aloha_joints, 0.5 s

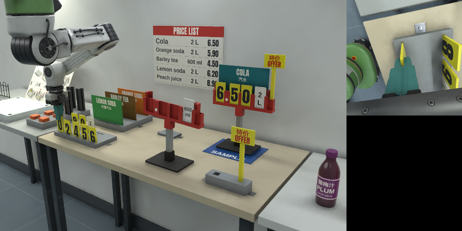R joints -13 94 -118 93 -88 61 9, 588 389 913, 0 1 -100, 100 9 0, 3. Torso joints 487. Base. Camera -177 -1060 1389, 70 65 -30, 67 -74 -2
[-0.219, 1.632, -2.067, 1.626, -1.532, 1.066, 0.159, 0.03, 0.487, 0.000, 0.000, 0.000]

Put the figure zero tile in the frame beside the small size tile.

[-0.117, 1.805, -1.931, 1.745, -1.387, 1.178, 0.123, 0.00, 0.487, 0.000, 0.000, 0.000]
